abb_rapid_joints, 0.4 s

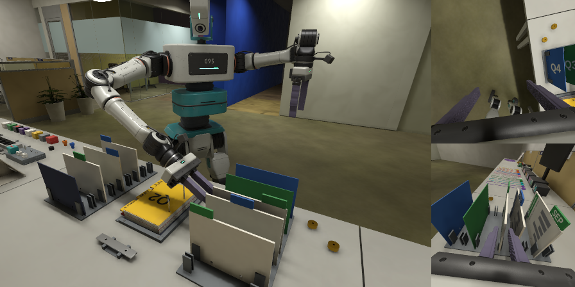R joints 76 53 -110 82 -22 0 -74, 655 -239 105, 71 46 -53, 54 -84 1, 27. L joints 101 36 -88 83 -82 100 -103, 520 200 302, 0 0 -100, 49 -87 0, 128. Torso joints 384. Base. Camera 1130 -510 512, -81 45 -38, 48 87 1
T_ROB_R: MoveAbsJ [76.2,52.5,-110.3,82.0,-21.6,0.2,-73.8], vmax, fine, tool0;
T_ROB_R: g_MoveTo 26.8;
T_ROB_L: MoveAbsJ [100.7,35.9,-87.7,83.2,-82.4,99.5,-102.7], vmax, fine, tool0;
T_ROB_L: g_MoveTo 128.0;
Set_torso [384.2];
Set_base [0.0,0.0,0.0];

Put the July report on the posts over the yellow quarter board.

T_ROB_R: MoveAbsJ [75.0,51.9,-109.2,80.8,-21.8,0.5,-74.1], vmax, fine, tool0;
T_ROB_R: g_MoveTo 0.0;
